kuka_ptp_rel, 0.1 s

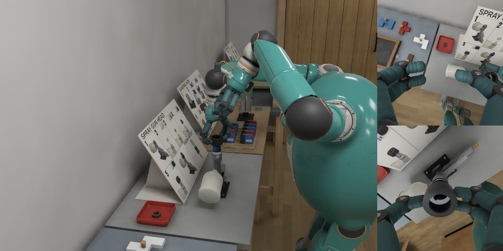R joints 111 14 -69 76 98 -95 -154, 395 139 202, 1 0 -100, -49 -87 0, 39, tips 0 -30 129, 12 26 131, -12 26 131. L joints 103 107 -42 135 -75 101 -16, 335 336 388, 54 17 -82, 32 -95 1, 42, tips 0 31 129, 12 -29 130, -12 -29 130. Torso joints 475. Base. Camera 51 1270 739, 34 -86 -37, -94 -35 -5

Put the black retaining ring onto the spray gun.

R: PTP_REL {A1 -0.26, A2 -0.05, A3 -0.14, A4 0.15, A5 -0.22, A6 0.20, A7 0.09}
R: GRIP(23.7)
